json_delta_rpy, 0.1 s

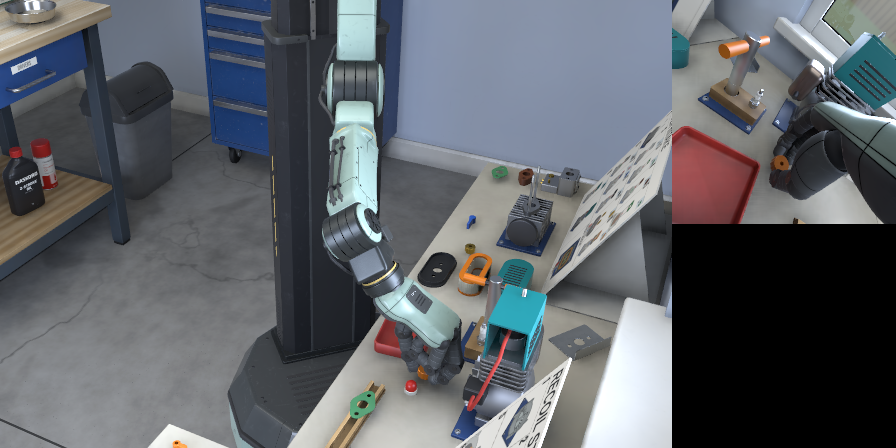R 634 -71 26, 0 1 -100, 70 72 0, 18, tips 20 36 149, 31 74 150, 8 73 150, -13 52 68. Camera 1486 -505 887, -80 27 -53, 31 95 0

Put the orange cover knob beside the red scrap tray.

{"arm": {"position": {"x": -0.2, "y": 0.3, "z": -1.4}, "grip": 0.03, "thumb": {"thumb_x": -1.3, "thumb_y": -1.9, "thumb_z": 1.0}, "index": {"index_x": 1.1, "index_y": 1.5, "index_z": -0.1}, "middle": {"middle_x": 0.3, "middle_y": 1.5, "middle_z": 0.4}}}
